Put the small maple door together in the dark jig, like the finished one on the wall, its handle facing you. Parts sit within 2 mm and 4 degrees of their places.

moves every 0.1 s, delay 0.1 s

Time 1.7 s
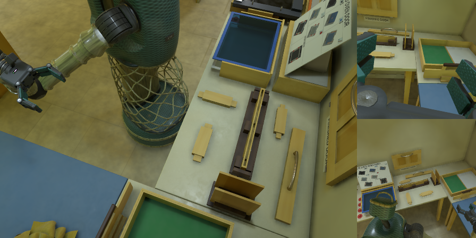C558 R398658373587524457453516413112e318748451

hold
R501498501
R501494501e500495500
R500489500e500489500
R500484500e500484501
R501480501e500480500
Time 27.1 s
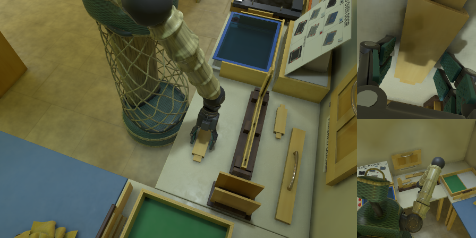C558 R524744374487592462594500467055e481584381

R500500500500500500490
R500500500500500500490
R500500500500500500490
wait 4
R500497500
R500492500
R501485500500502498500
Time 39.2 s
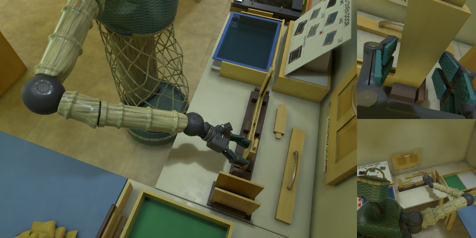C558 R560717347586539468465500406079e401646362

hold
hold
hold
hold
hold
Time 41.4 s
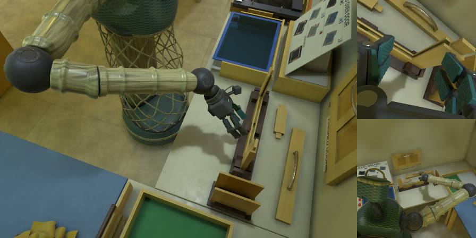C558 R557698369559575469492467406075e418612360

R542505527492485525500e585468508
R543508527492485524500e587472514
R544513528493484523500e586481519
R546516528494483522500e585488524
R546520528494483521500e581497527
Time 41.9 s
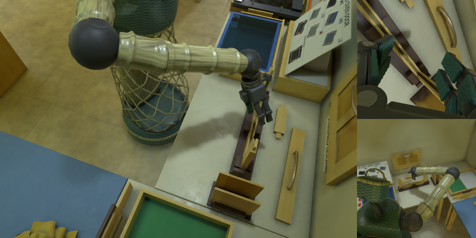C558 R580703383530591470535460415075e464600368

R545523527494483520500e577506530
R543524526495482520500
R541526525495481520500
R540527524495480519500
R536527521495480519500
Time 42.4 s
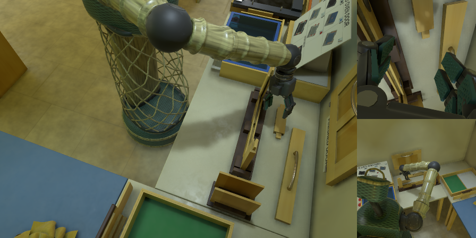C558 R604716397504594467574475438075e503607387

R530526517495480519500
R522523512495482517500
R514520507496486513500
R508513503497491509500
R503508499498495504500
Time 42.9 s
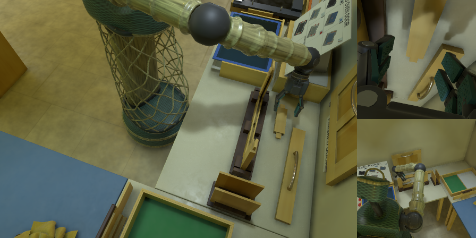C558 R617729404487590459594498466075e523619403

R500504499499498501500
hold
hold
hold
R500500500
hold
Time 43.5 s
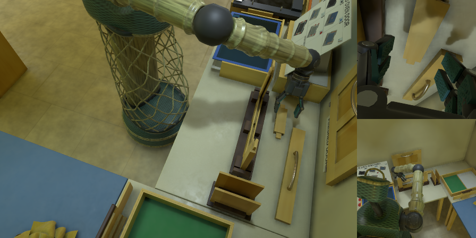C558 R617730404486589457595500468075e524619404

R499500499
R499500499
hold
R500500500
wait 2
R500501500
R500504501
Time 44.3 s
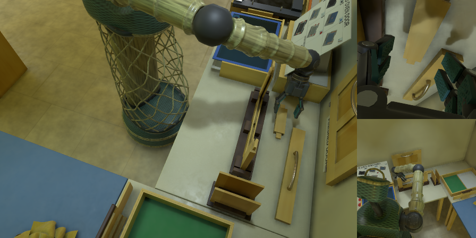C558 R617730403486589457595500468075e524619404

R500508502
R500512502
R500516499500499501500
R499518496
R498518494500500500500
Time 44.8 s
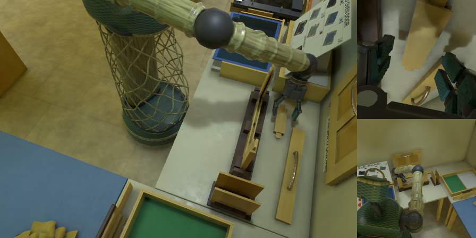C558 R617738403485589457595501469075e525624405

R497516494
R498512495
R499508497
R499504498
hold
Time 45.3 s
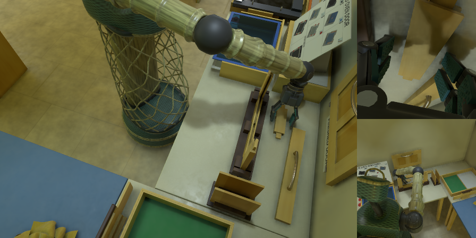C558 R616744401485589457595501469075e525628404

R500500500
R500500500500500500460
R500500500500500500460
R500499500500500500460
R500499500500500500460
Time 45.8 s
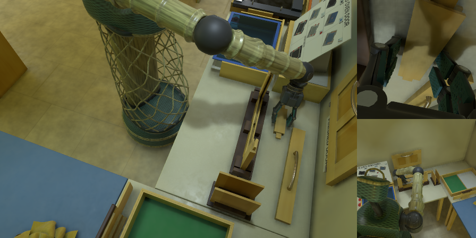C558 R616744400485589457595501469045e525628404

R500500500500500500490
R500500501500500500490
R500499501500500500490
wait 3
R500500500
hold
hold
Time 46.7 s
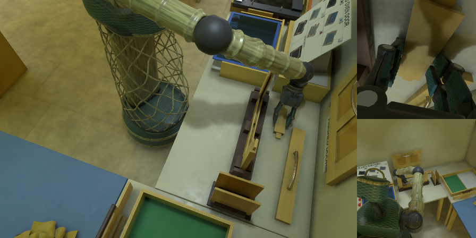C558 R616744400485589458595501469044e525629404

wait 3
R500499501
hold
hold
R500499500
R500496500
R500491500
R500482500500501497500
R499475500501503494500
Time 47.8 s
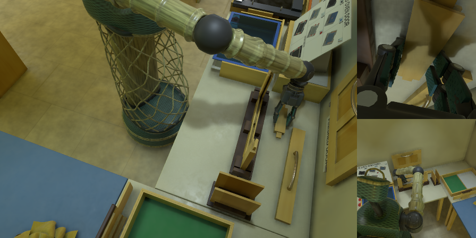C558 R616741401486589457595500469044e524625403

R498467499503506489500
R497464499505509483500
R495464497507513477500
R491468495509516474500
R487472494511518473500e445485460
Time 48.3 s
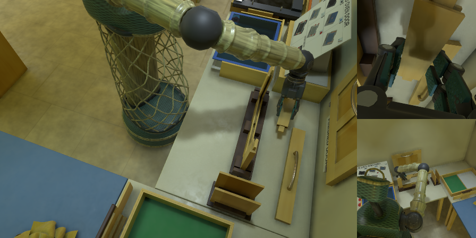C558 R614724400507593465584475452044e507610389

R483476493512519473500e442493461
R478478492512520474500e440498463
R474480492513520474500
R471483492513520475500
R468485492514520475500
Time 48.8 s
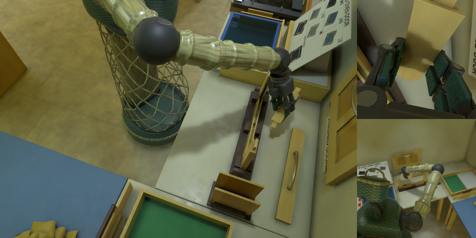C558 R603711396542587476543457421044e474610370

R466486492514520476500e429530473
R464488492515520476500e427541477
R465490493515520475500e429550483
R468491494514519474500
R473495495513517475500
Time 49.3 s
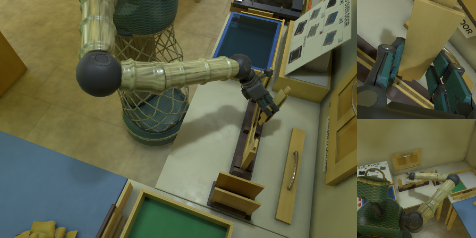C558 R585704392569568476492473404044e437632359

R478498496512515477500
R485503497509511481500
R491506498506508485500
R496507500503504491500
R499507501501502496500
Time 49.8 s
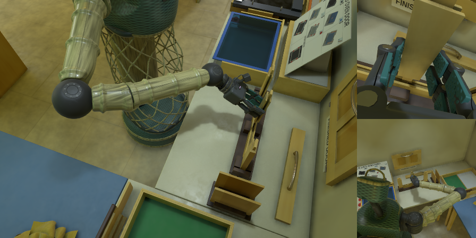C558 R575704390583546469466498406044e420652360

hold
R501501501500500500500
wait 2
R500500500
hold
R500501500
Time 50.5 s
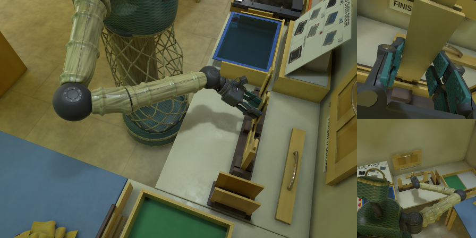C558 R575706390584545469465499406044e420653361

R501502501
R501504501
R501506501
R500509501
R500512501
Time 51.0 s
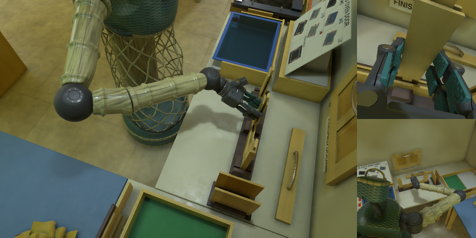C558 R576709390584545469465499406044e421655361

R500512500
R500509500
R500505500
hold
R500500501
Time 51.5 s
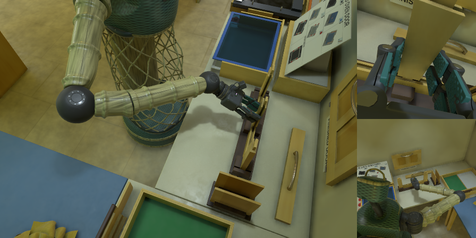C558 R576713390584544469465499406044e421657361

hold
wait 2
R499501500
R499504500
R500507500
R500509501
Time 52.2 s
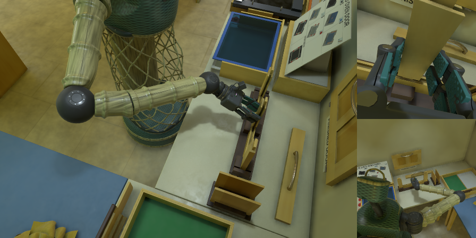C558 R576714390584544469465499406044e421659362

R500508501
R500506501
hold
hold
R500501500501500500525
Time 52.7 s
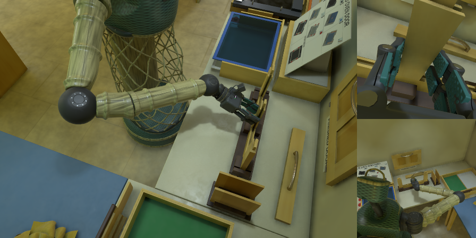C558 R576717390584544469465499406044e421660362

hold
R500501500500500501500
hold
hold
hold
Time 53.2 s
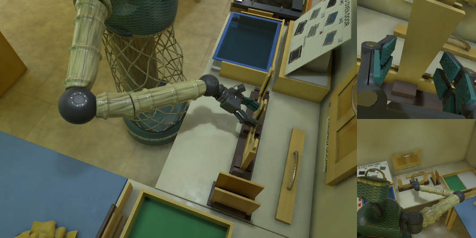C558 R576717390584545469465499406070e421660362

hold
hold
hold
R497498502
R493496503
R487493504
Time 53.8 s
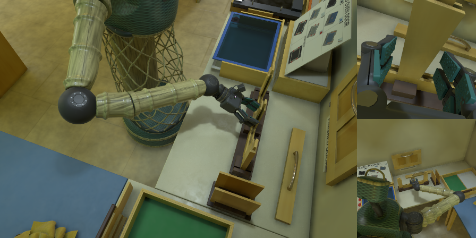C558 R575717390584545469465499406070e420659362

R481489504500500500467
R474485499500500501500
R469481491500501503500e467481500
R467479479501502508500e467471500
R468480468502503513500
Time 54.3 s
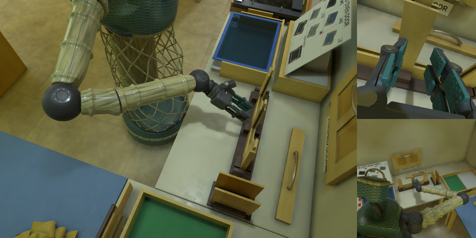C558 R562709388582548468464498407037e406650362

R471481459503504516500
R474481453503504519500
R477481448504504519500e490460500
R481482446504504518500
R486484443504504516500
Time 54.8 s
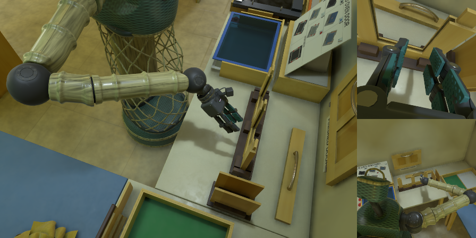C558 R547700364561571466460492409037e397629362

R490486442504503514500e505481499
R495489441504502512500e510487499
R499491441504501510500e517490497
R504493442504501508500
R508493442505500506500
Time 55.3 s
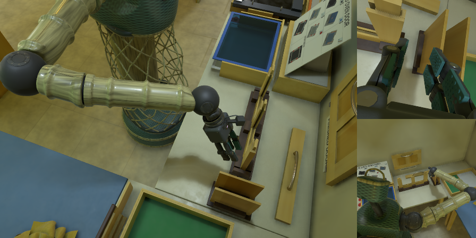C558 R543693333543586471459490409037e403622361

R511500446505498504500
R514500449505497501500
R513504459504496499500
R511505470503496497500e517513498
R507504483
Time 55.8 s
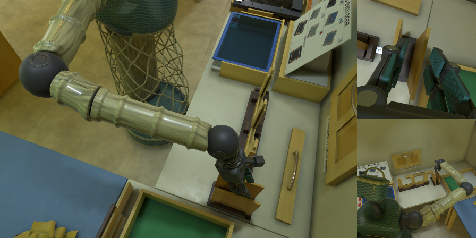C558 R549694306541590483464498407037e416624359

R503504493500499499500
R502500499
hold
hold
hold
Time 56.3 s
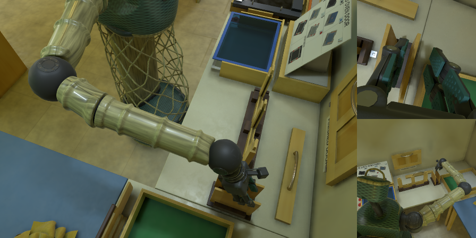C558 R551695303543589484466500406037e417625359

R500502501
R501505501
R501510501
R500514501
R500519501
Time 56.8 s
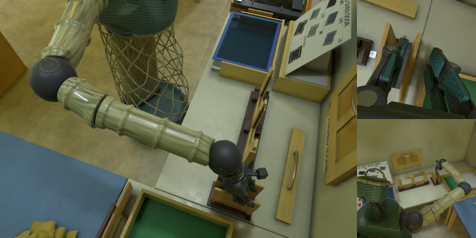C558 R551698303542589484466500406037e418627359

R500523501
R500523501
R501520501
R500514501
R500508501
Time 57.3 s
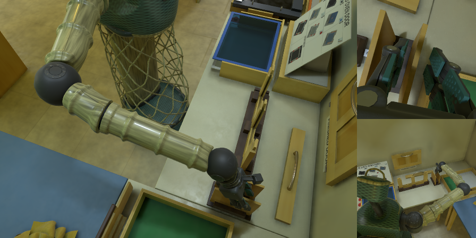C558 R551710303542589484466500406037e419631359

R500503501
hold
hold
R500499500500500500464
hold
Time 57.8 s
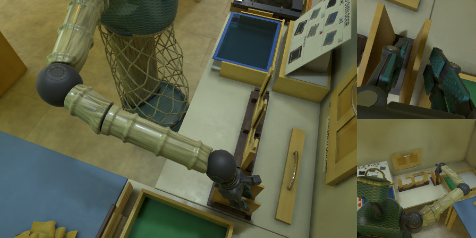C558 R551712303543589484466500406036e419631359

hold
R501499501
hold
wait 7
R501495501
R501490501
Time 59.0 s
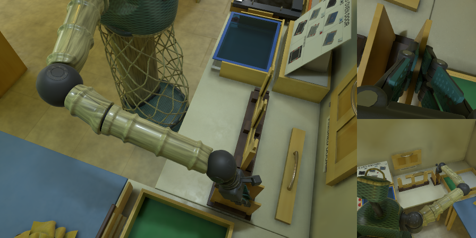C558 R551712303543589484466500406007e419631359

R500482501
R500473501
R500463502500502501500
R499456503499504502500
R499449505498508504500e499478501
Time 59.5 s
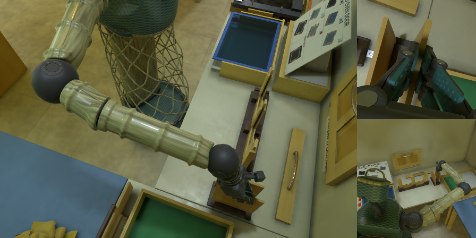C558 R551698303542589483464499407007e418624359

R498446506498513505500
R498444510497518506500
R498446515496522507500
R499448522496525506500
R500453527496526505500
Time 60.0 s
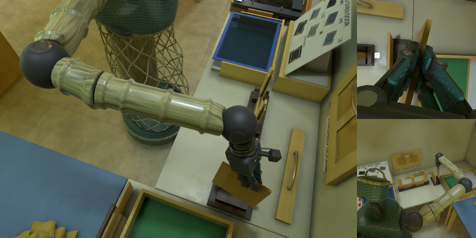C558 R549670308525591468438490422007e420607361

R503459533495526503500
R506465538495526502500e523477505
R510473543496526501500e528479506
R514478547497527499500e533479507
R519485550497527498500e537481508
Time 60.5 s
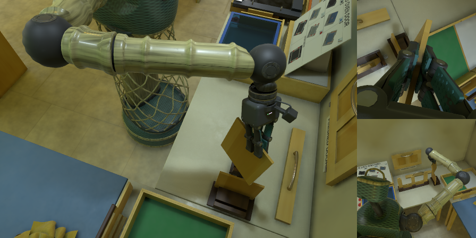C558 R552651327504588453410483461007e432594364

R523489551497526497500e541486508
R525496551498526495500
R526501549499526494500
R525505542500524493500
R522508535501523493500
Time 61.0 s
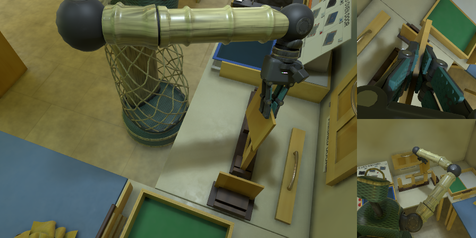C558 R564647353488587452401491509007e454589368

R516510525502518494500
R511510516502513495500
R505508507501508496500
R501506503
hold
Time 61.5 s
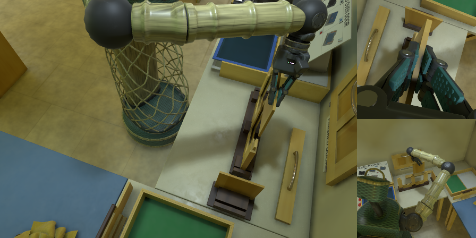C558 R571652363485589457406500534007e461591370

R500500501500500500500
hold
hold
R500500501
R500501501
R500503501500501501500
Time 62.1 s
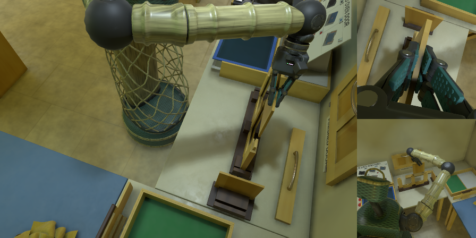C558 R571653363485589457406500534007e461591370

R500505501
R501508501
R500510501
R500511501501500500500
R500512501e501511497
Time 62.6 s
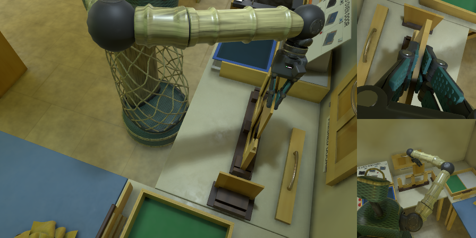C558 R571657363483589457406499535007e462593369

R500513501e501511497
R500512501e502505499
R500508501e501504499
R500505501e502502500
Re501501500
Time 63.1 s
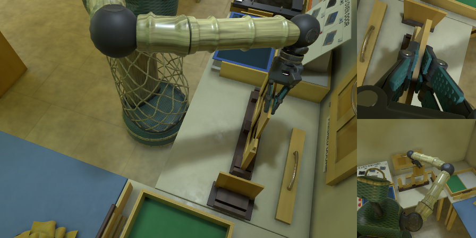C558 R571663363483589458406499535007e463597369

hold
hold
hold
R500506501
R500513501
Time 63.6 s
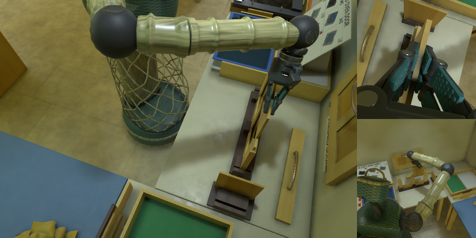C558 R571665363483589458406499535007e463597368

R500524500
R500531500
R500536501
R501535502
R501535502499500500500
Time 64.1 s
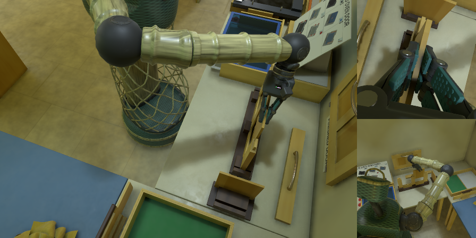C558 R571681363483589458406499535007e465604367

R500534501e506520498
R500530501
R499525500
R500518500
R500514501
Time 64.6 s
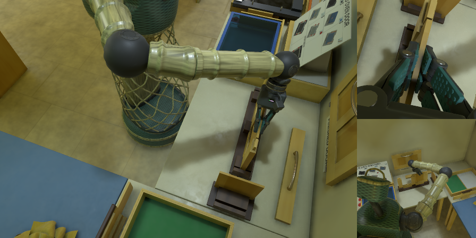C558 R571697363483589457406499535007e467612367

R500510501
R500506501
hold
hold
R500501501500500500527
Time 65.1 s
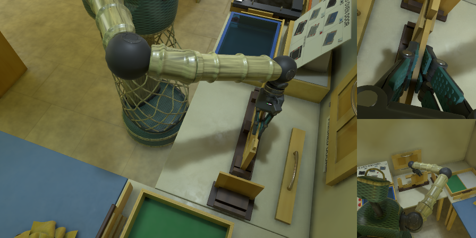C558 R571700363483589457406499535007e468614367

hold
R500501500
hold
hold
hold
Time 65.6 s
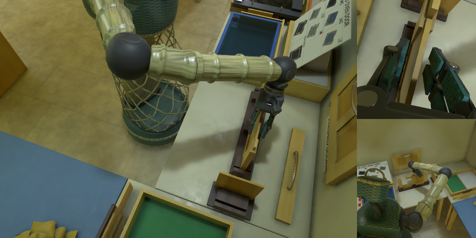C558 R571700363483589457406499535034e468614367

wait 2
R500497501
R500492501
R500485500
R500479499501498500500
R498474497501493500500
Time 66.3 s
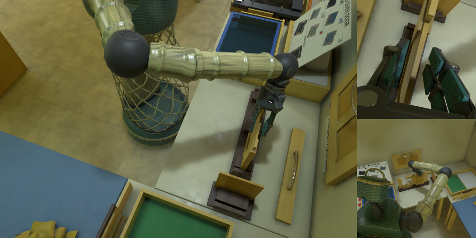C558 R571694363484589457406499534034e466611367

R496472493501488500500
R494472486501482500500
R492475478501476500500
R489478471501472501500e458496491
R487482465501470501500e455501491
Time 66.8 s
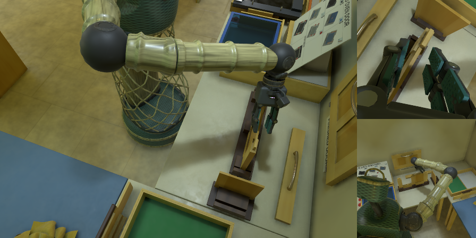C558 R567680354499590456400498498034e451604364

R486487460501469501500
R486492458501469501500
R486499458501469500500
R488507459500469500500
R489515463500470500500
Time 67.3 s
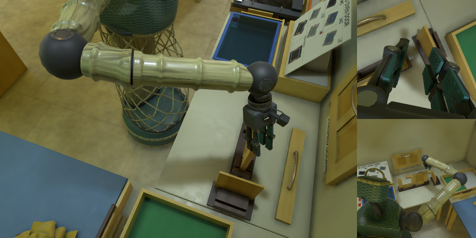C558 R560678332522591464418497443034e429608360

R491521466500470499500
R493525473500470498500
R495527480500472497500
R497525487500478497500
R499521492499483498500
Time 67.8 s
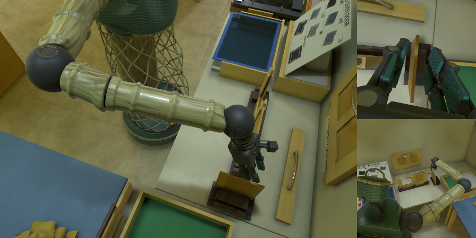C558 R556691318539590481456500410034e419618359

R500514497499489499500
R500508501500495499500
R501503502
hold
hold
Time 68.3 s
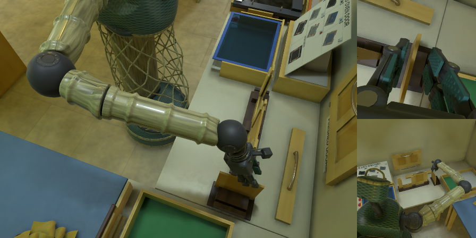C558 R556695317542589484465500406034e419621359

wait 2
R500501501
R500505501
R500510501e502508499
R500514501500500501500
R500519501
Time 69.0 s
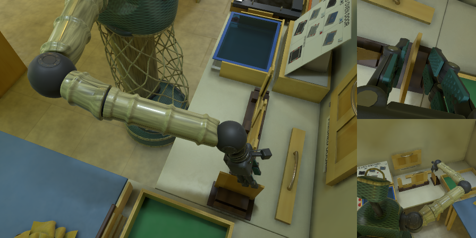C558 R556699317542589484465500406034e419624359

R501522501
R500522501
R500519500
R500514500
R500510501
